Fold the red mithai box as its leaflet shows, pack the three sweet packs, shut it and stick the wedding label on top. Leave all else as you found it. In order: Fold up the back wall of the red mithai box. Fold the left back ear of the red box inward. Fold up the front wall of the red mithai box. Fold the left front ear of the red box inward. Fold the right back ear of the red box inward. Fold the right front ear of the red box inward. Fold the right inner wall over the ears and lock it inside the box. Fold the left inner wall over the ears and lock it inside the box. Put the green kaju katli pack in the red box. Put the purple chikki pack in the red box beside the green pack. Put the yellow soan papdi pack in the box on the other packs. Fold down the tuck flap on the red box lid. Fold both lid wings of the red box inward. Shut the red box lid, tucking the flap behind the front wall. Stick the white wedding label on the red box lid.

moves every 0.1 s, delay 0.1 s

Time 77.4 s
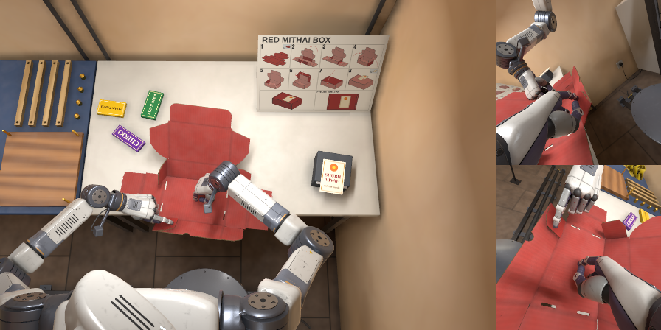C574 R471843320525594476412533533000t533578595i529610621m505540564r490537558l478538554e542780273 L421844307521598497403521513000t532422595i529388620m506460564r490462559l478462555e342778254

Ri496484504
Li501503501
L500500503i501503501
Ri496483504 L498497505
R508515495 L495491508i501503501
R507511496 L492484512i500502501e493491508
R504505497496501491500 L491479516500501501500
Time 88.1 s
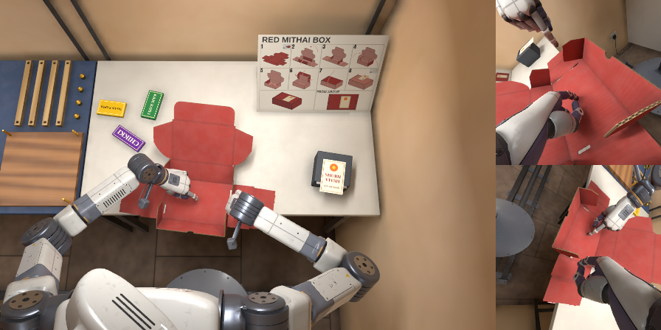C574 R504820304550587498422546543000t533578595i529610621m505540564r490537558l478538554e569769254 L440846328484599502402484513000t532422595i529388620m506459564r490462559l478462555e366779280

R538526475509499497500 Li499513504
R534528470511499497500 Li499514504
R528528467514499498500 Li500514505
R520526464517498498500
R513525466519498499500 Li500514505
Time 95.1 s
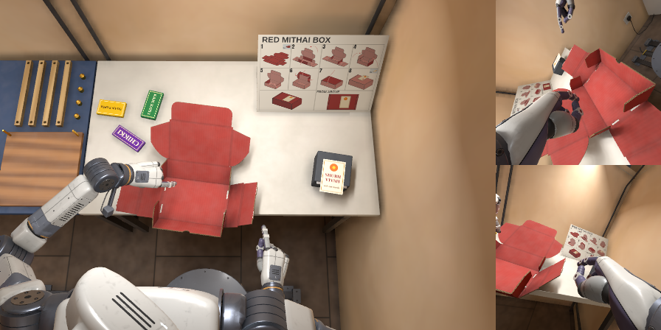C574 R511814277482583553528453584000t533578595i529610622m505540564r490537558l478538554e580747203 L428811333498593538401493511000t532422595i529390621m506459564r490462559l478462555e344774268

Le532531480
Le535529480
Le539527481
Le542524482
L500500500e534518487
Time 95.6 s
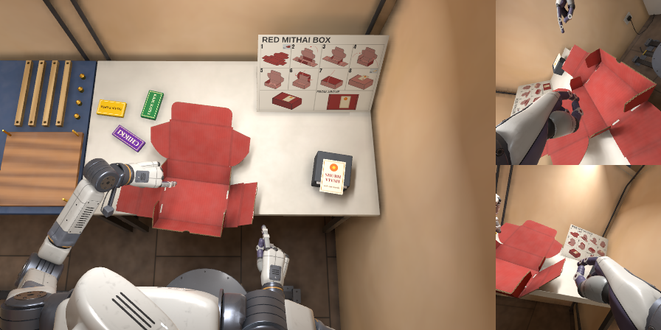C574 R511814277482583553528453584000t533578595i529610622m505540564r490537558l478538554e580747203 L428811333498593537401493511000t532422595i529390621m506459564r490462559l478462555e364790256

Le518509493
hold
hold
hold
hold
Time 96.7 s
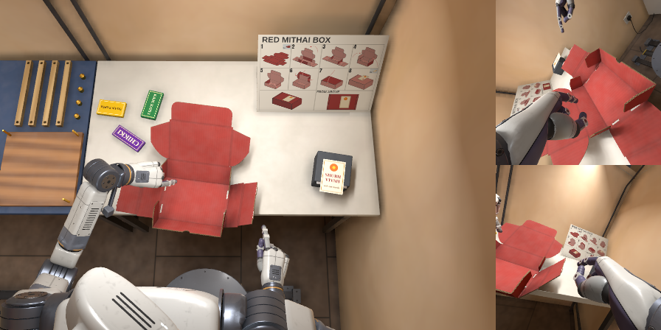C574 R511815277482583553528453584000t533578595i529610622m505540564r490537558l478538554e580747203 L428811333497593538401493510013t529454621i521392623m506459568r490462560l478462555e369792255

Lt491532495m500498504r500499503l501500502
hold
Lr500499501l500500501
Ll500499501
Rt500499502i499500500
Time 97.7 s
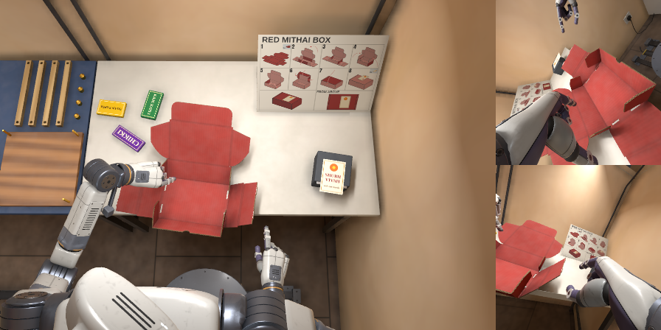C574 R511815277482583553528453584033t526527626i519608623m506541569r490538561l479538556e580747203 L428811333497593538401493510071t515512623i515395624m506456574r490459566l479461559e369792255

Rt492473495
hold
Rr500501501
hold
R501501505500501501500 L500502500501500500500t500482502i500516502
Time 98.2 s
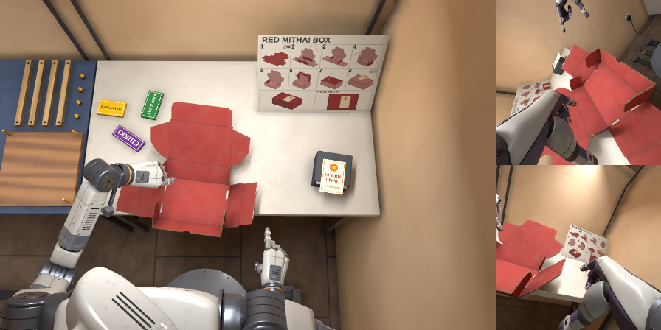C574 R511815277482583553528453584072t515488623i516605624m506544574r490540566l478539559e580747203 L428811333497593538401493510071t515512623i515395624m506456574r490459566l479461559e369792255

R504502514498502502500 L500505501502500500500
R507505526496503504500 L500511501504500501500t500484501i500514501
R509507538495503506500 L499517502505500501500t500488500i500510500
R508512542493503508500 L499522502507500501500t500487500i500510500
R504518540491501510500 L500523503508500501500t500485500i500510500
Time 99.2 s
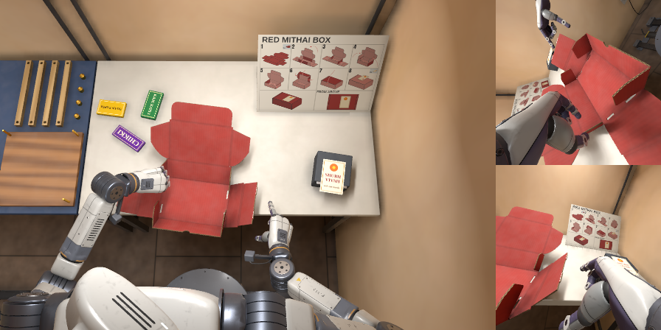C574 R513826299466586537536475590072t515488623i516605624m506544574r490540566l478539559e580754214 L428823335495586550401489509015t515474624i516432625m506456574r490459566l479461559e368794247

Lt502480494i503522493m500500497r500500497l500500498
Lt500497499i500504499m501500500r500501500l501500500
R500500500 Lt499508502i498490503m500500502r500500501l500500501
Lm500500502r500500502
hold
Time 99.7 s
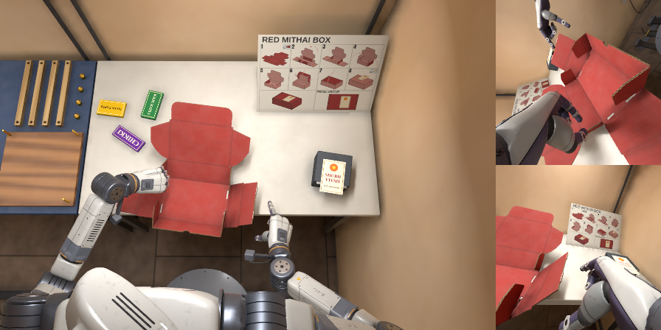C574 R513826300466586537537476590072t515488623i516605624m506544574r490540566l478539559e580754214 L428823335495586551401489509013t515473624i515434625m506456574r490460566l479461559e367794246

hold
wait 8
L500501500t500495499i500505499
L500502501t501485497i502515496m500500498r500500498l501500498
L500503502t501493499i501507499m500501500r500500499l501500500
L500504503t501485496i502515495m500500498r500500498l500500498
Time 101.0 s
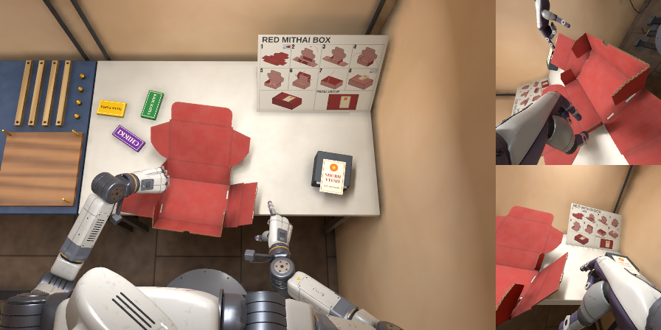C574 R513826300466586537537476590072t515488623i516605624m506544574r490540566l478539559e580755214 L427824335495586551401489509008t515470623i516437625m506456574r490460566l479461559e368794246

L500504503t499506502i498493502m500500501r500500501l500500501
L500505503t499507502
L500505503i498489503
L500506503
L500506504e505502500
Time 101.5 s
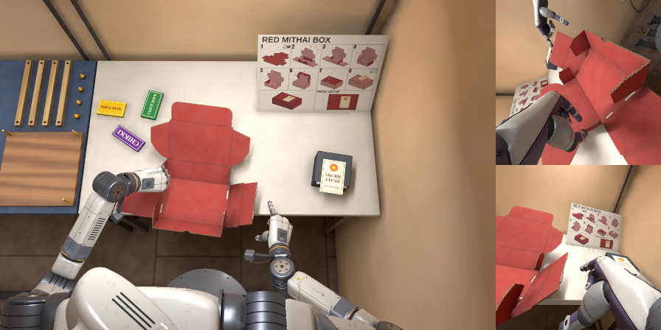C574 R513826300466586537537476590072t515488623i516605624m506544574r490540566l478539559e580755214 L427826336495586551401489509008t515470624i515437625m506456574r490460566l479461559e368794247

L500506504
L499506503
L499505503
L499506503
L500506504
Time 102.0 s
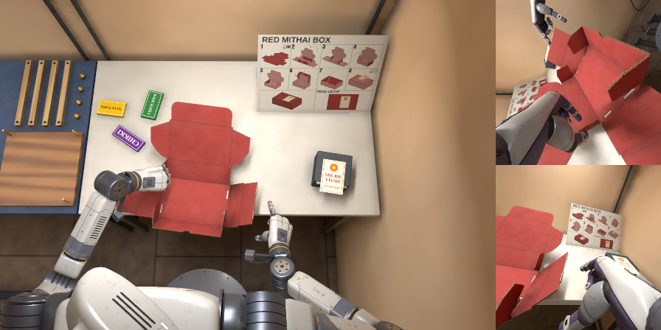C574 R513826300466586537537476590072t515488623i516605624m506544574r490540566l478539559e580755214 L427829338495586551401489509010t515471624i515436625m506456574r490460566l479461560e369794247

L500506504
L500505504
L500506503
L500506502
hold
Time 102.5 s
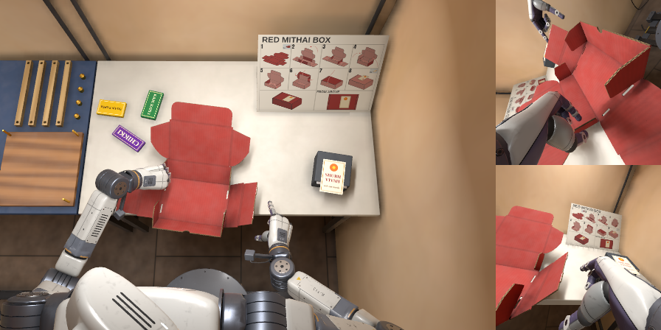C574 R513826300466586537537476590072t515488623i516605624m506544574r490540566l478539559e580755214 L427831339495586551401489509010t515471624i515436625m506456574r490460566l479461560e370794248

L500501501
hold
Lt500495500i500504500
hold
Lt500495500i500505500
Lt500496500i501505500
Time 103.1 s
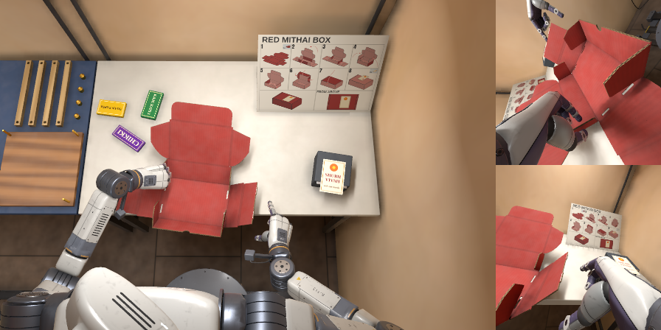C574 R513826300466586537537476590072t515488623i516605624m506544574r490540566l478539559e580755214 L427832340495586551401489509006t515468624i515438625m506456574r490460566l479461560e370794249

Lt500496500i501505500
Lt500496500i501505500
Lt500496500i500505500
Lt500496500i500505500
hold
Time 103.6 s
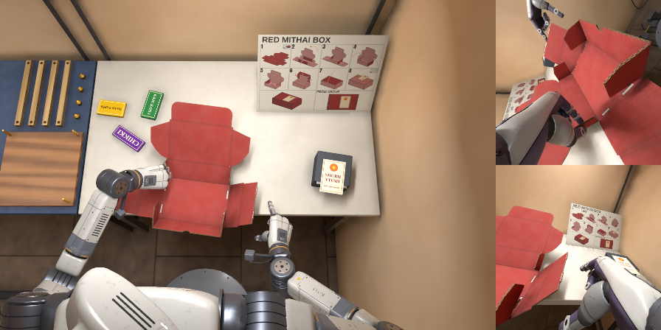C574 R513826300466586537537476590072t515488623i516605624m506544574r490540566l478539559e580755214 L427832340495586551401489509000t515463624i516445626m506456574r490460566l479461560e370794249

Lt502485494i503515493m500500499r500500499l500500499
Lt504470485i506529483m500500497r500500497l500500497
Lt506460475i509538473l501500497
Lt505461477m500500497r500500497
Lm500500497r500500497l501499498
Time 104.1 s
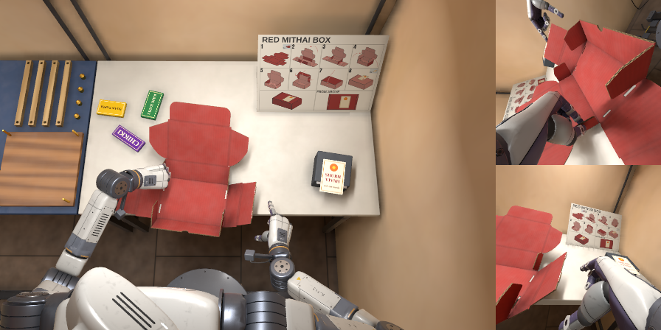C574 R513826300466586537537476590072t515488623i516605624m506544574r490540566l478539559e580755214 L427832340495586551401489509000t516459624i517448625m506456572r490460564l479461557e370794249

Lm500500497l501500498
Lm500500497r500500497l500500498
L500502500m500500497r500500497l500500498
L500505499
L500507496m500500497r500499497l500499498
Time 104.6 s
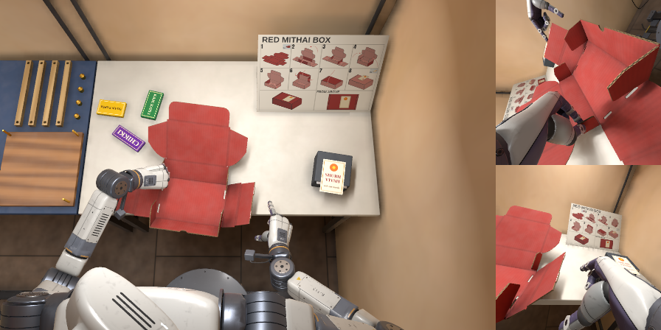C574 R513826300466586537537476590072t515488623i516605624m506544574r490540566l478539559e580755214 L427832340495586551401489509000t515459624i517448625m506456567r491460559l479460554e370794249

L499509492
L498510489498499501500
L498511488497499502500m500499498r499499499l500499499
L498512488496498504500
L498512488495497505500
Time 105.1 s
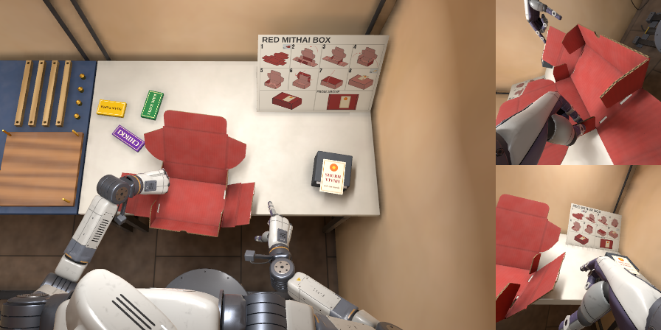C574 R513826299466586537537475590072t515488623i516605624m506544574r490540566l478539559e580755214 L427834335493587550401488507000t515459623i517447625m507455563r490458557l478459552e369795245

L498513488494495507500t506463478i509538474r500498499l500499499
L498513489493495507500
L498513490493495507500
L499514491493495506500
L499514493494496505500
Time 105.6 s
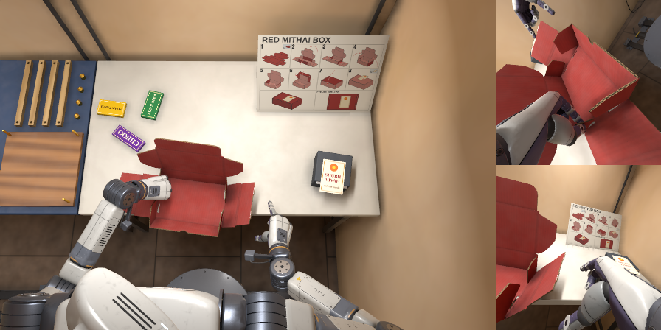C574 R513826299466586537537476590072t515488623i516605624m506544574r490540566l478539559e580755214 L426839330482589542402480502000t516459624i517448625m507455563r490457556l478458551e372796243

L499512495496498504500
L498510498
hold
hold
hold
hold
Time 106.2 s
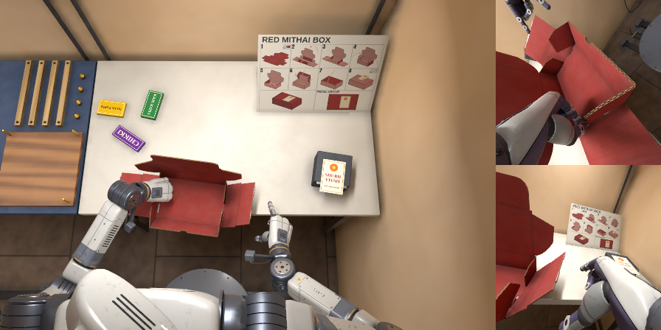C574 R513826299466586537537475590072t515488623i516605624m506544574r490540566l478539559e580755214 L426841329479589539403477500000t516459624i517448625m507455563r490457556l478458551e373796243

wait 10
R493504501e497506502
R485507500
R476511500500499501500
R471512499501499501500
R470511497506500499500 Lt504462477
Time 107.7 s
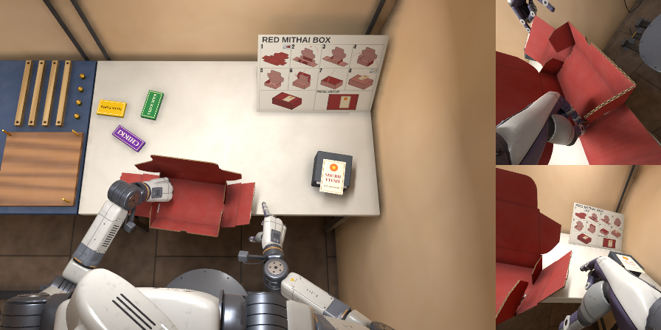C574 R507829299465586537536476590072t515488623i516605624m506544574r490540566l478539559e577759214 L426841329478589539403477500000t516459624i517448625m507455563r490457556l478458551e373796243

R472506495511502496500
R474503493515503494500e466529477
R474500494518503492500e465527479
R475499494518504492500e465525483
R476498495517506492500
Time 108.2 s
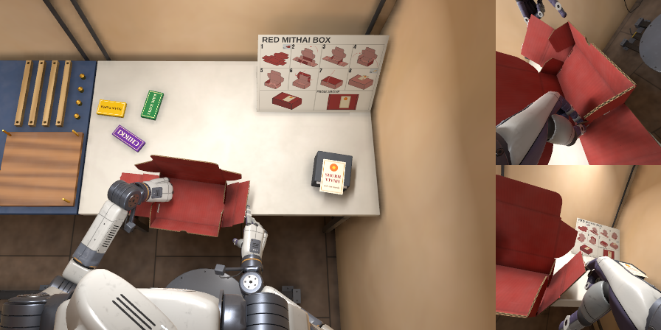C574 R494830297474578556536454581072t515488623i516605624m506544574r490540566l478539559e562774205 L426841329479589539403477500000t516460624i517448625m507455563r490457556l478458551e373796243

R478499495512510493500
R481500497507514493500
R483501498503517494500
R484502499502519494500
R484502499501520495500i499501500
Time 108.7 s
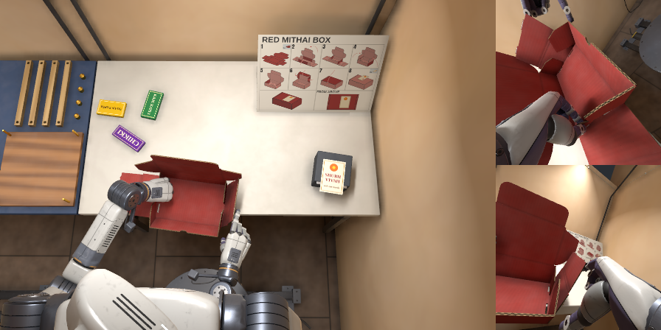C574 R485830295499571571546437563072t515488623i515605624m506544574r490540566l478539559e537787198 L426841329478589539403477500000t516460624i517448625m507455563r490457556l478458551e373796243

R485501501501519495500
R487500504499513496500
R490499509497507496500
R493497514495500497500
R494496518494496498500i501502499
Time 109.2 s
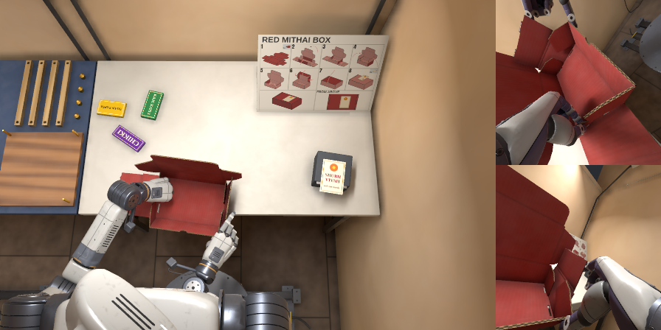C574 R480829297517572568553435555072t515488623i514604624m506544574r490540566l478539559e520792198 L426841329479589539403477500000t516459624i517448625m507455563r490457556l478458551e373796243

R495495520493494499500e506504513
R495495519493493499500e508504514
R494496516493490498500i501505498e512502512
R493498513494487498500e515500509 L498508498
R493500510494484498500i502507498
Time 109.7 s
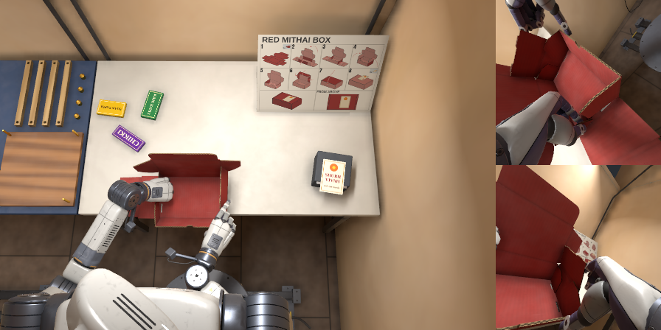C574 R478828304511578562545440567071t515488623i514602625m506544574r490540566l478539559e522793202 L426841329478589539403477500000t516459624i517448625m507455563r490457556l478458551e373796243

R492501509495481499500i502507498
R492501508495480499500i502506498
R492502508496480499500
R493501507496483498500
R494501506497486499500i502498501
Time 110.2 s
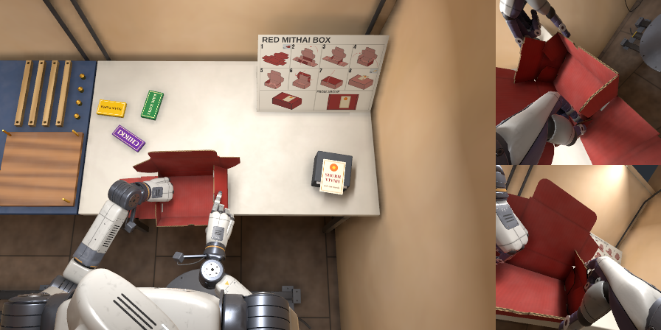C574 R474828308494582557519445582075t515487623i514610622m506544574r490540566l478539559e536791208 L426841329478589539403476500000t516460624i517448625m507455563r490457556l478458551e373796243

R496501503498492499500
Ri503497502
Ri503497502
hold
Ri504496502
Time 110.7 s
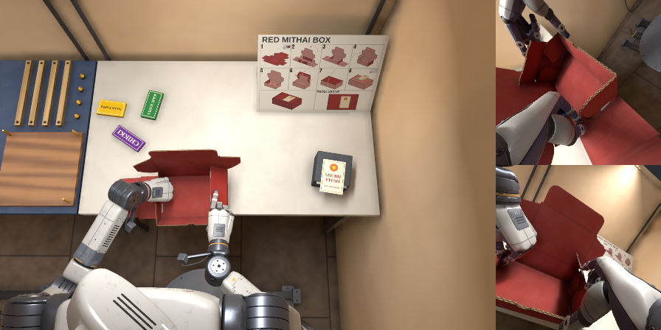C574 R473828309490583555513446583074t515487623i514608623m506544574r490540566l478539559e539790210 L426841329478589539403476500000t516459624i517448625m507455563r490457556l478458551e373796243

hold
Ri504496502 Lt503462477
hold
hold
hold
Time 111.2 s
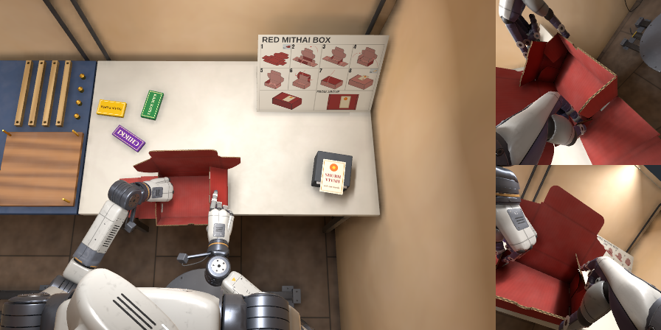C574 R473828309490583555513446583073t515487623i516606624m506544574r490540566l478539559e539790210 L426841329478589539403476500000t516460624i517448625m507455563r490457556l478458551e373796243

Ri502497501
hold
hold
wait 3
R498501501501499500500t500502501i502496502
R499502501502499500500t500504501i502494502
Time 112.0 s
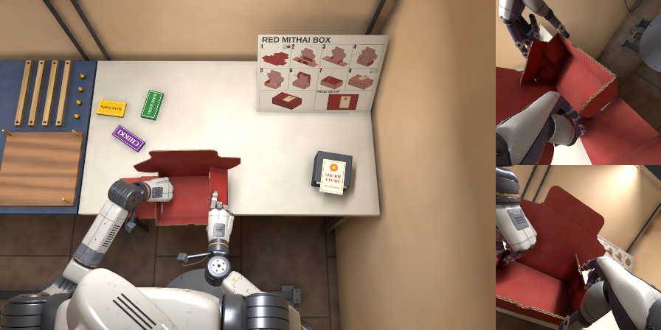C574 R473828309490583555513446583072t515487623i516605624m506544574r490540566l478539559e539790210 L426841329478589539403476500000t516460624i517448625m507455563r490457556l478458551e373796243

R499502502503499500500i502493502
R499503502504498500500t500506502i501494502
R499503502505498500500t500509502i500492502m500500499r500500499
R499503502506499500500t500510502i500491502m500500497r500500497l501501498
R499502502505499500500
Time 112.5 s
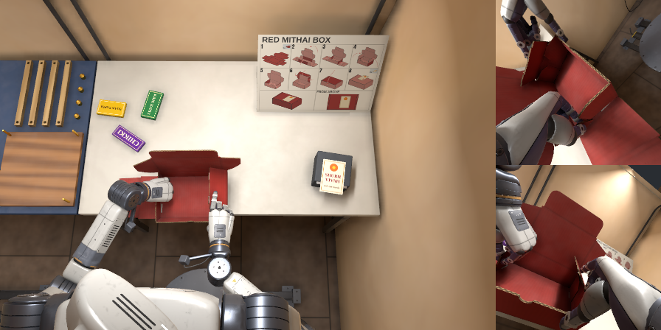C574 R473828310489579560511441580062t515495625i515599626m506544574r490540566l478539559e540790210 L426841329478589539403476500000t516460624i517448625m507455563r490457556l478458551e373796243

R499503501505499499500t499504501i501492502
R499502501505498499500t499502500i501492501l500500499
R499503502505499500500
R499503502505499500500
R499503502505499500500t499503500
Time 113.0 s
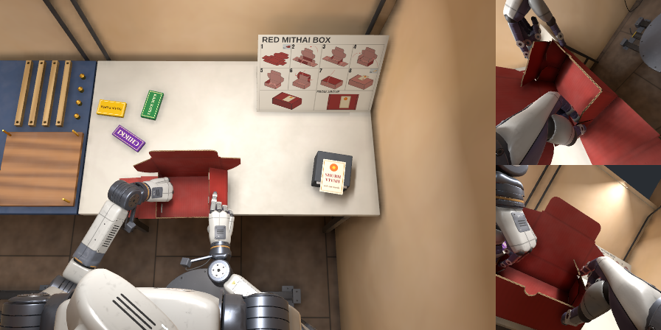C574 R473828311488573567510433574055t515499625i514595626m506544571r490540563l479540557e541790211 L426841329478589539403476500000t516460624i517448625m507455563r490457556l478458551e373796243

R500502501505498500500i502494501
R499502502505498500500t499503500
R499502502504499500500i502493501
R499502502503499499500
Rt499502500
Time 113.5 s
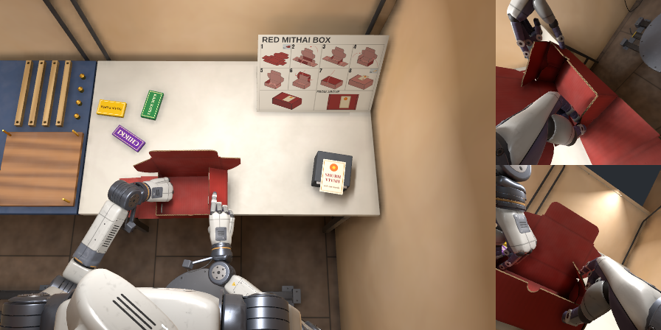C574 R473829311487568572509429569052t515501625i514593626m506544571r490540563l479540557e541790212 L426841329478589539403476500000t516460624i517448625m507455563r490457556l478458551e373796243

R499501501501500500500t499503500
hold
Ri501494501
hold
R499501501499498498500
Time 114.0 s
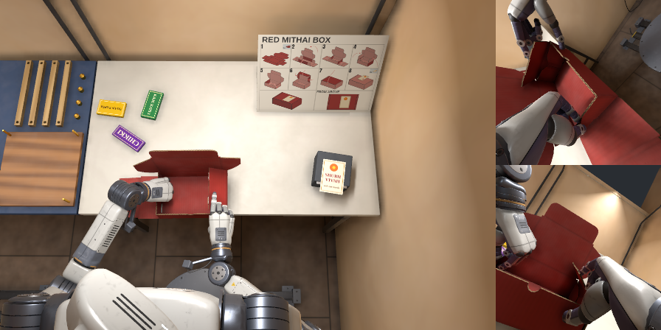C574 R473829311487567573509428568051t514502625i514593626m506544571r490540563l479540557e541790212 L426841329478589539403476500000t516460624i517448625m507455563r490457556l478458551e373796243

R498502501497495497500
R498503501493493494500 Lt502462477
R497504502489491492500i502494500
R496504503486491490500
R495504504485492490500t499502500e507499514
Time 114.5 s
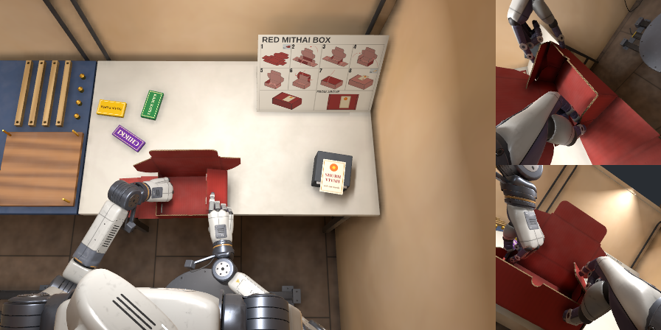C574 R472830311486575564497435576049t514503625i515591626m506544571r490540563l479540557e544789213 L426841329478589539403476500000t516460624i517448625m507455563r490457556l478458551e373796243

R495504504484495489500t499503500i501494501e505502519
R495505504483497488500t499504500e501504524
R496506504482499488500i501496500e496506526
R497506505481501489500t501503500e492507527
R497506504483502490500t501503500e489507525
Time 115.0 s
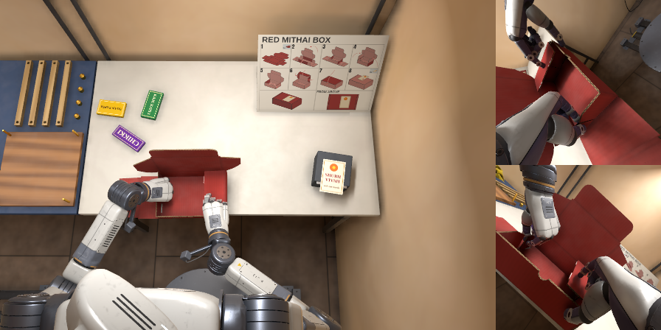C574 R471832312499592538482462591044t514506625i515586626m506544571r490540563l479540557e544790224 L426841329478589539403476500000t516460624i517448625m507455563r490457556l478458551e373796243

R497505503485501492500t501505500i500496500
R498504502490501494500t501506500i500494500m500500499
Rt501507500i501492500r500501499
R500502501498500499500t501509499i501491499
Rt501510499i501490499m500500499l500500499
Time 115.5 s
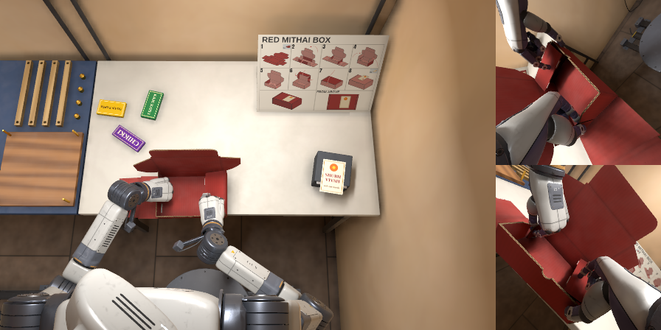C574 R470834312508597525481477595037t515512625i515582626m506544570r490541562l479540557e541792230 L426841329478589539403476500000t516460624i517448625m507455563r490457556l478458551e373796243

Rt501512498i501487498
Rt501514498i501485498m500500499r500500499
Rt501515498i501485498m500500499
Rt501516498i501486498m500500498r500500498l500501499
Rt501517497i501488498m500500498l500501498
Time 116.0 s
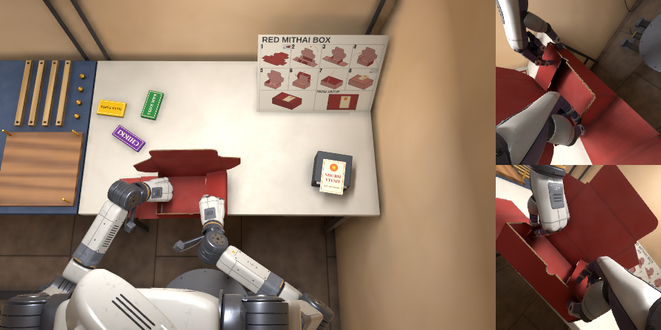C574 R470834312508597524481477595020t515521624i516568624m506544569r490541562l478540556e541792230 L426841329478589539403476500000t516460624i517448625m507455563r490457556l478458551e373796243

Rt502518496i501488497m500500497r500500497
Rt502513497i500494499m500500497l501501498
Rt501506499i499500501m500500497r499501497l501501498
Rl500501498
Rt502505500i500500501m500501499
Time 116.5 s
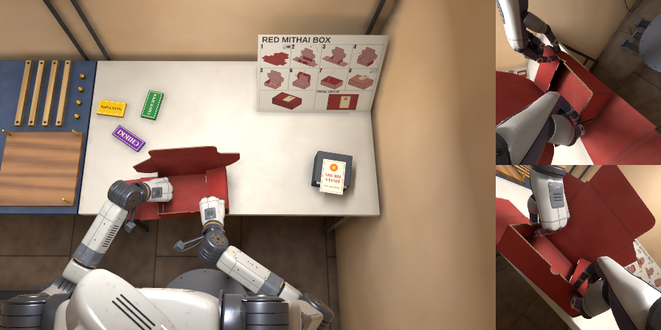C574 R470834312508597524481478596005t514531623i517557622m506544565r490541558l479541553e541792230 L426841329478589539403476500000t516460624i517448625m507455563r490457556l478458551e373796243

Rt502515496i501491497m500501500r500501500
R500501501499499500500t503520493i502486494
R500501500t503514496i501492497m500500502r500500502l501499501
R500500499498498500500t502498501i499508503m500499505l501498503
R500500498498497500500t501488502i498517504m500499508r500499505l501498506
R501500497498497499500t500487503i498516504l500499503
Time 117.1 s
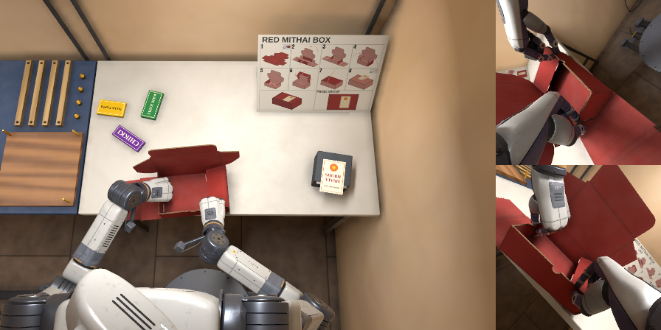C574 R471834311507597523479479596000t515536622i517555622m506544567r490542559l479540554e543792230 L426841329478589539403476500000t516460624i517448625m507455563r490457556l478458551e373796243

R501501497498497499500t499483502i498519503m500500505
R502501497498497499500t500493501r500500502l500500502
R502501498498497500500t500494500i499514500r500500502
R501500497498497500500t501499500i500507500r500500502
R501500498498497500500t500495500i500509499r500500502l500500501
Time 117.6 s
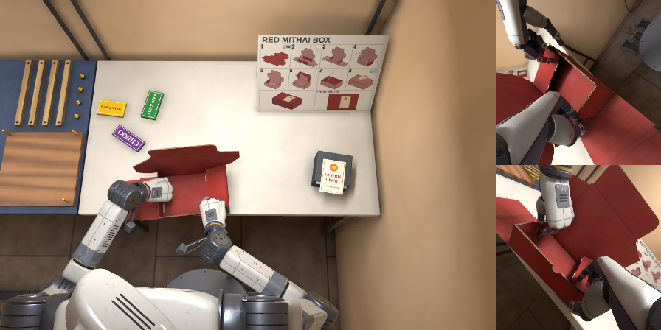C574 R471834309507598520474482595027t515520625i514579626m506543574r490541564l478539558e545790231 L426841329478589539403476500000t516460624i517448625m507455563r490457556l478458551e373796243

R501500497497497499500t500494500i500508499
R503500498497495499500t500494500i501506499r500499501l501500501
R503500499497494498500t500493500i501506499r500499501
R504500500496492498500i501503500
R504500500496492498500t500494500i500504500
